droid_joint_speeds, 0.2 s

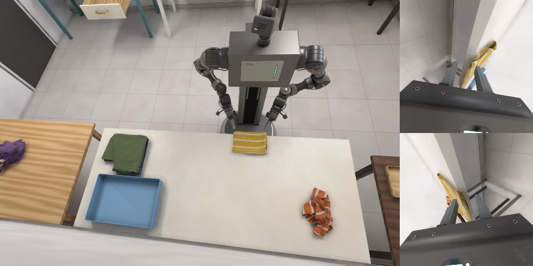R joints -41 21 -35 119 18 -11 -81, 250 -132 807, 81 36 -47, -50 1 -86, 40. L joints -22 29 -67 117 45 -15 -79, 256 90 807, 80 -39 -46, 50 -1 87, 39. Torso joints 819. Base. Camera 979 -124 2270, -41 -15 -90, -10 99 -12

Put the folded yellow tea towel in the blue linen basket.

[0.05, -0.03, -0.01, -0.01, -0.01, -0.04, -0.02, 0.60, 0.03, -0.01, 0.01, 0.00, -0.02, -0.03, 0.01, 0.60, 0.000, 0.000, 0.000, 0.00]
